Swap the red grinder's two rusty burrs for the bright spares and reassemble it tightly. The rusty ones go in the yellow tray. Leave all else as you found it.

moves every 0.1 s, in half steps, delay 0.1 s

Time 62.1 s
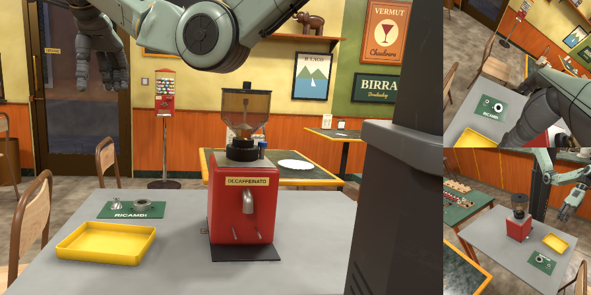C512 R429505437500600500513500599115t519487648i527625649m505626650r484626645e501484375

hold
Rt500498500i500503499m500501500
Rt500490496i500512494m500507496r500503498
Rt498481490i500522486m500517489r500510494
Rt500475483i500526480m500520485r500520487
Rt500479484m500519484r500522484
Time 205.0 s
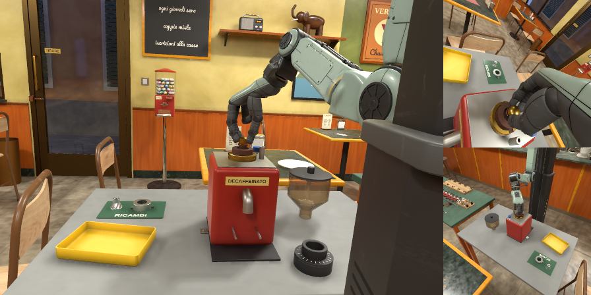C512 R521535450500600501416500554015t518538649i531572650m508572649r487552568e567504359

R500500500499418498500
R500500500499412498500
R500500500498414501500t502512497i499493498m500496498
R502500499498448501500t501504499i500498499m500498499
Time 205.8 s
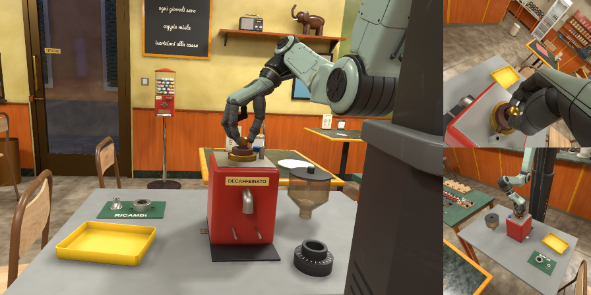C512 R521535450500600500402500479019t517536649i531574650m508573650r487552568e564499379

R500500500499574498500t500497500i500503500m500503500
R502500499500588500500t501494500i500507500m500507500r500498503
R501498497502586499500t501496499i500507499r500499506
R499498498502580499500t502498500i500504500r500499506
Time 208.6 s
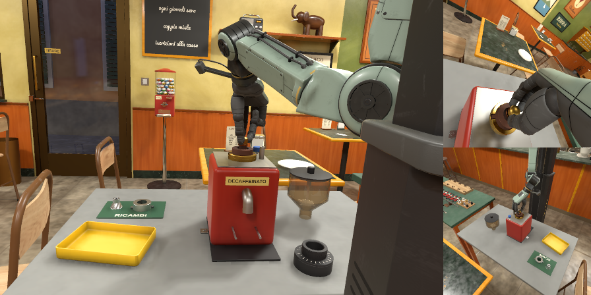C512 R521535449501600499530500595016t519537649i531572650m508573649r487548573e565505353

R500500500501434502500r500501497
R503500501501438502500r500501497
R503502501501438502500r500501497
R501502502501438502500
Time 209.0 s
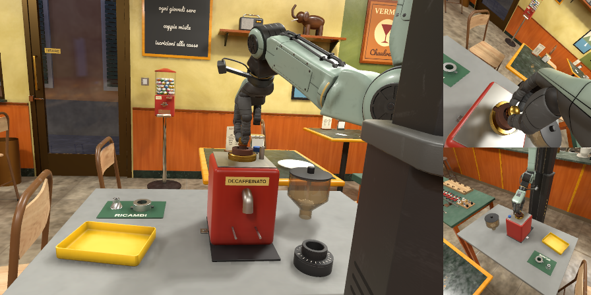C512 R521535449500600499486501599016t519538649i531572650m508573650r487549570e568505349

R501502502500440500500
R501502502500440500500m499494497r500502499
R500502500500436500500
R501502502500434500500
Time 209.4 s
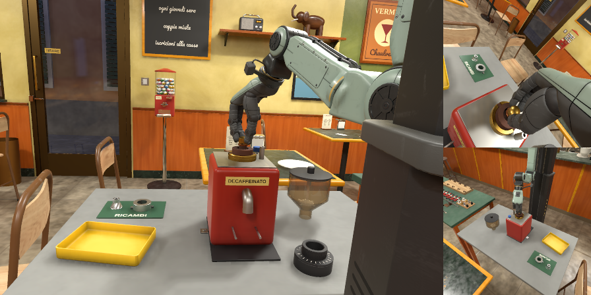C512 R521535449500600500438500579015t519538649i531572650m508572649r487551568e568505352

R501502502498432501500
R501502502498426501500
R501502502498420501500
R501502502497416499500
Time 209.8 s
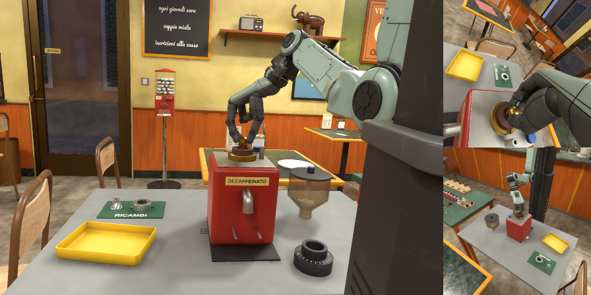C512 R521535449500600501406500535015t519538649i531572650m507572649r487552567e566503365

R500502500497410499500
R501500502497424499500t500509498i499495499m500497499
R501500502497462499500t500501500i500499500m500499500
R500500500t500499500i500501500m500501500
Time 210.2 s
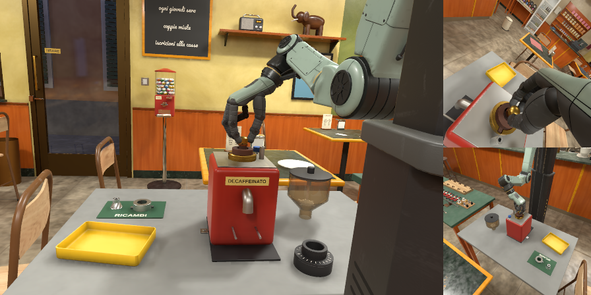C512 R521535450500600501402500479016t519538649i531573651m507573649r487552567e564499379

hold
R500502500498520501500t500499500i500501500m500501500
R500502500498556501500m500501500
R501500497500582500500t500496500i500505500m500505500
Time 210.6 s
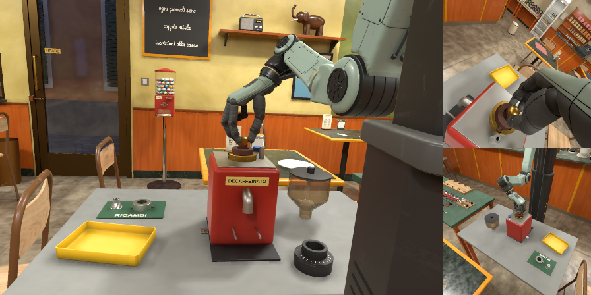C512 R521535450500600500401500489019t519536649i531575651m507574650r487552567e565501374

R501500496500586500500t500494499i499509499m500507500r500498505
R499498498500584500500t500496499r500497508
R500500500502578499500i500503499r500497508
R500502500502570499500i500499500m501501500r500499506
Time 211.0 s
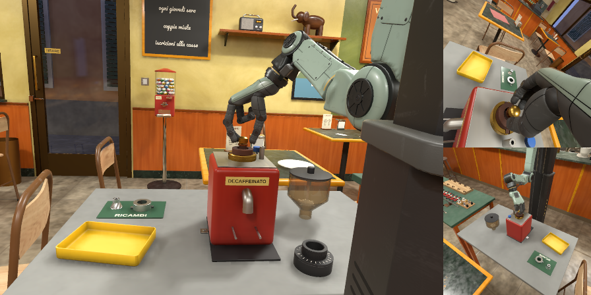C512 R521535450500600499414500551031t519531649i530583650m507580650r487549573e567504357

R498500501502568499500r500500505
R498498501502566499500r500500503
R499500498502562499500
R499500498500560500500
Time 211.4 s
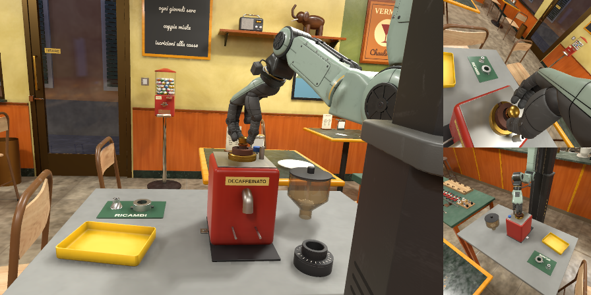C512 R521535450500600500445500583031t519531648i531581650m508581650r487549579e568505350

R500500500500562500500r500500501
R500500500500564500500
R498500501502564499500
R498500501499566498500
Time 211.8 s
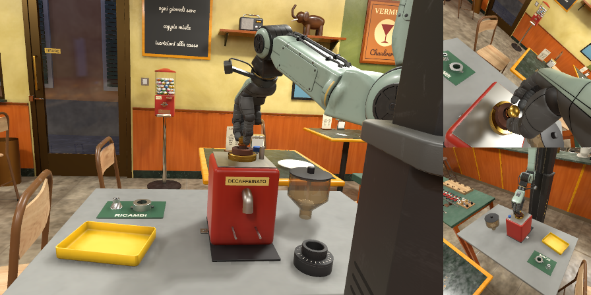C512 R521535450500600500495500600031t519531648i530581650m508581650r487549580e567505349

R499500498499568498500
R500500500500572500500t500501500i500498500m500499500
R498502501500578500500t500505500i500494500m500495500
R498500501497582499500t500508500i500491500m500492500
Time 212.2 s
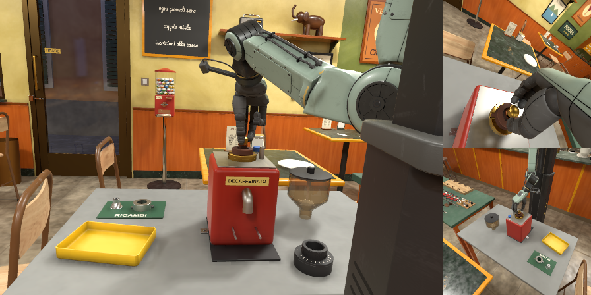C512 R521535450499600501547500588030t519531648i530580650m508581650r487549580e560504357

R498500501497560499500t500511500i500489500m500489500
Rt500501500i500494500m500495500
R502500499t501501500i500498500m500499500
Rt502507498i499497498m499498498r500500499
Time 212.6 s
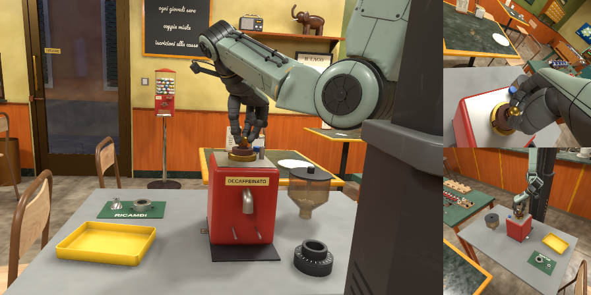C512 R521535450500600501574500567018t518535649i531572651m509573651r487549580e555502363

Rt502513496i499494497m499496497r500500496
R500502500500474500500t502516495i499493497m499495497
R500500500500440500500i499492498r500500496
R502498499500422500500m500495499r500500497
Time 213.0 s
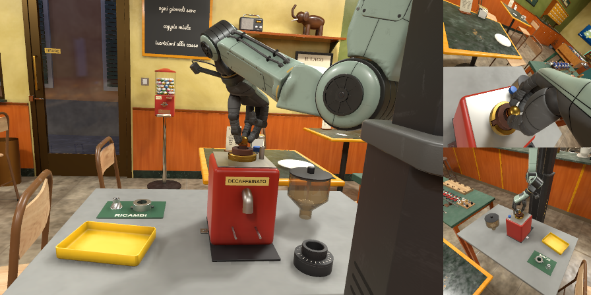C512 R521535450500600500569500573016t519537648i531572650m508572649r487549577e556503361

R502500499500422500500r500500497
R503500501501428502500t501514496i498491497r500500497
R501500502501432502500r500501497
R500500500501434502500
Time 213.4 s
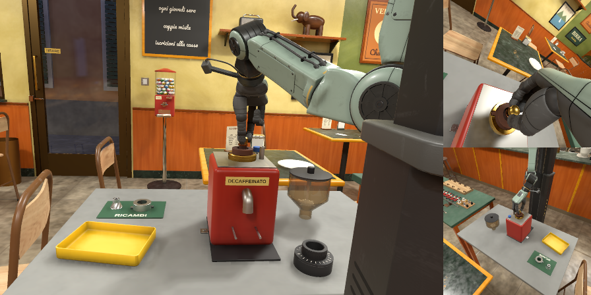C512 R521535450500600499512501599015t520537648i531572650m508571649r487549573e567505350

R500500500501436502500m500496498r500501497
R502500499501438502500
R502500499501438502500r500501497
R500500500500438500500
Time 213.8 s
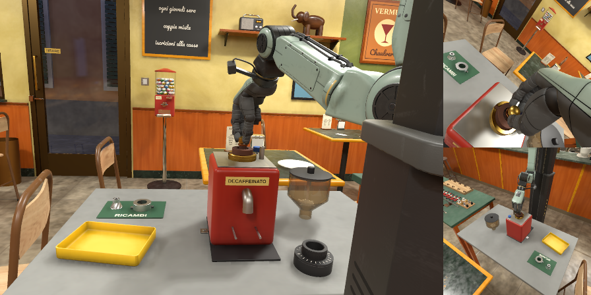C512 R521535450500600500464500593015t519537648i531572650m508572649r487550569e569505348

R500500500500436500500
R500500500498434501500
R500500500498434501500
R500500500500430500500
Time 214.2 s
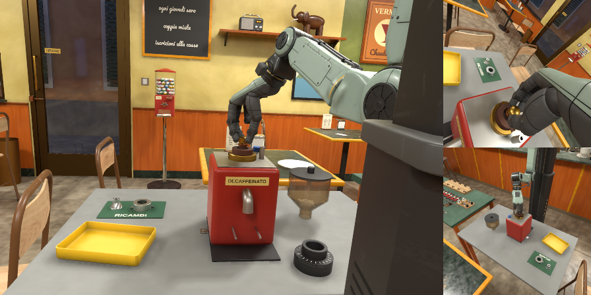C512 R521535450500600500424500565015t519537648i531572650m508572649r487551568e567504356

R500500500500424500500
R500500500498418501500
R500500500498414501500
R500500500500414500500t501511497i499493498m500496499r500501499
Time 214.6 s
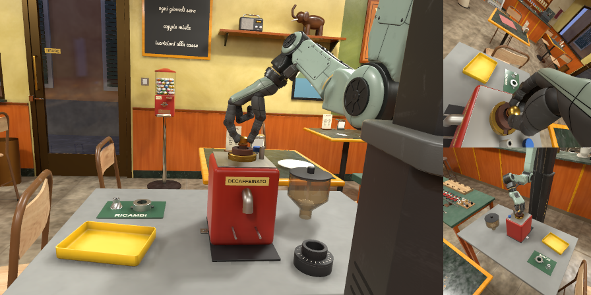C512 R521535450500600500401500512015t519537648i531572650m508572649r487551568e566501372

R500500500499442498500t500504499i499498499m500499499r500501500
Rt500499500i500501500m500501500r500499500
Rr500499501
R502500499500506500500i500501500m500501500
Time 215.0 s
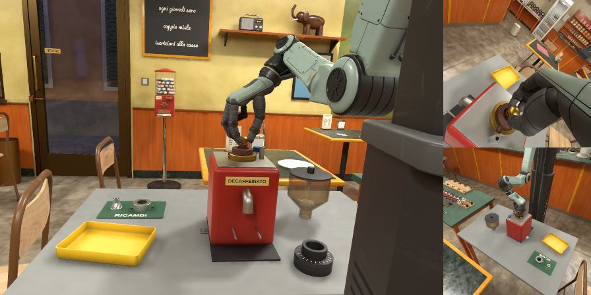C512 R521535450500600500403500477018t519536648i531573650m508573649r487551568e564499379

R502500499500538500500t500499500i500501500m500501500
R500500500500574500500t500498500i500503500m500503500
R502500499500586500500t500494500i500507500m500507500r500499503
R501500497500586500500t501495500r500499506
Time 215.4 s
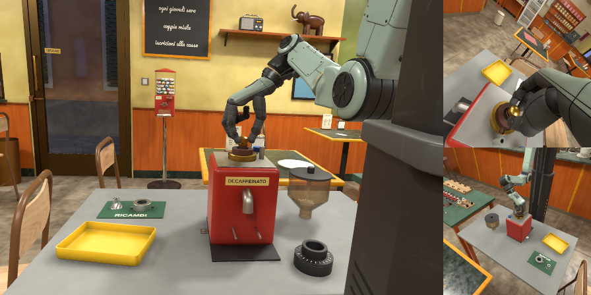C512 R521535450500600499401501514022t518534648i531575650m508575649r487551568e566502368

R499500498503582501500t501497500r500498507
R498498501503574501500t501501500r500499507
R501498502502570499500r500499505
R500500500502566499500t500501500r500500504
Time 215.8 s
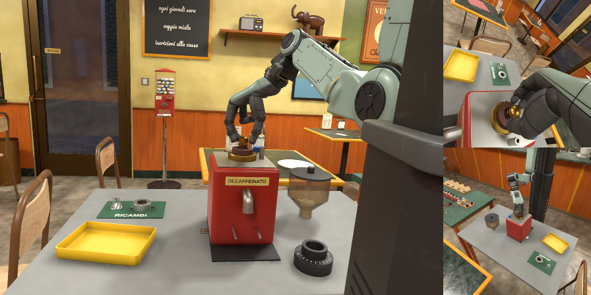C512 R521535449500600499426500567031t519531648i531581650m508581649r487548577e568505353

R499500498502564499500
R500500500502562499500
R498498501502560499500
R498500501502562499500
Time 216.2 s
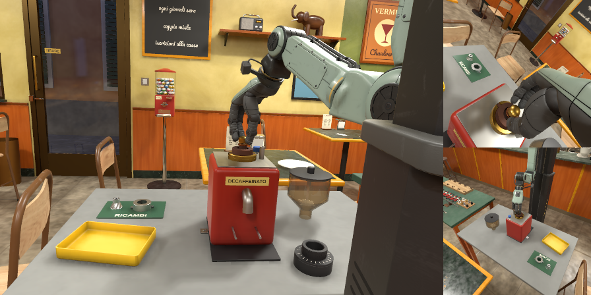C512 R521535449500600500465500594030t519532648i531581650m508581649r487548579e569505348

R500500500500564500500
R500500500500564500500
R498500501499566498500
R498500501499570498500
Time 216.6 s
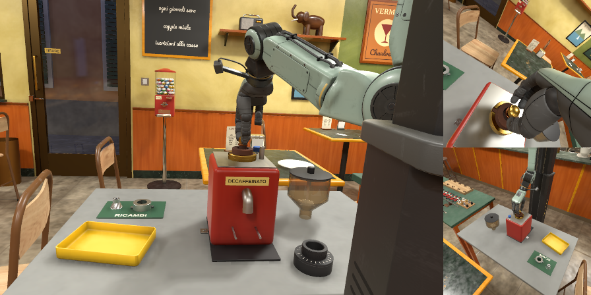C512 R521535449500600500514500599030t519532648i531581650m508581649r487548579e566505351

R498500501499576498500t500503500i499495499m500498500
R498500501500580500500t500506500i499492499m500494500
R500500500500572500500t500509501i500489500m500491501
R500500500497542499500t500510500i500494500m500489500
